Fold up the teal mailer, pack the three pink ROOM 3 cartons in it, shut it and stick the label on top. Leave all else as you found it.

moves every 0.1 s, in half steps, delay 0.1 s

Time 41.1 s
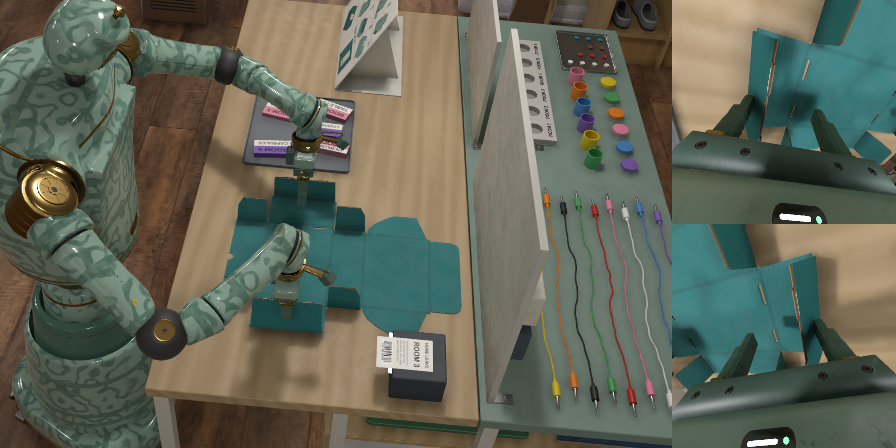C546 R503854533502598520493520402078e447809472 L508855608498598480493480402079e460806673

R503548548492500501500 L494546449508500499500
R500550534492500501500 L495550466508500499500
R499544520 L497542482
R500526506 L498524493
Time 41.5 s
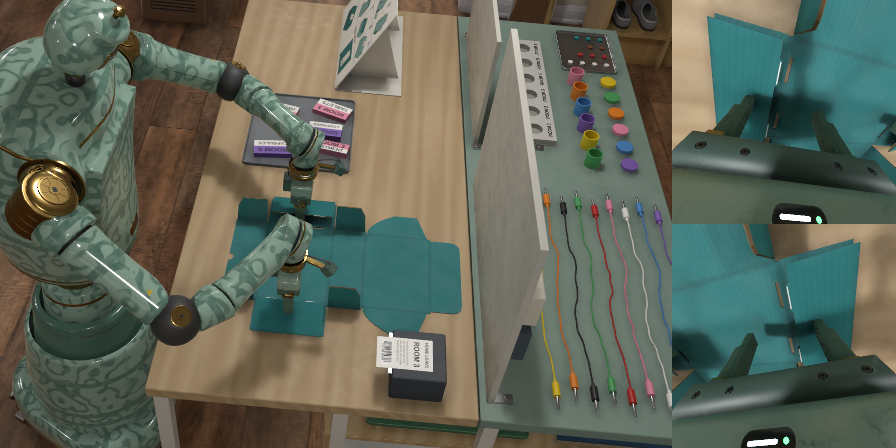C546 R503865542501599513493513401078e452813483 L508865598498599487493487401078e463812661

R499482489 L499484510
R497444476501500498512e500480473 L499446526500500500512
R496434459 L503434542
R495448451500500500524 L505448549500502500520
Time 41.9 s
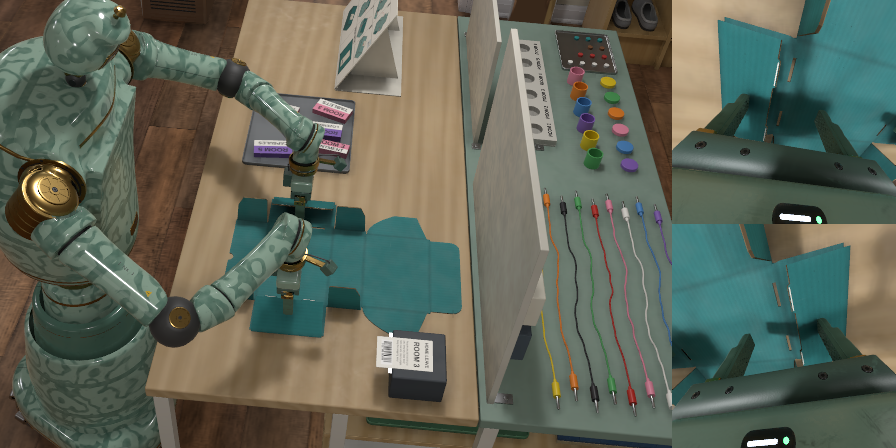C546 R503859539501599514493514401090e451812481 L508859601498599487493487401090e463809664

R495480448496500502500 L506478551503500500500
R496512456493500502500 L503512545507500501500
R497544476490500502500 L500544524508500499500
R500560497489500501500 L499562502510500498500
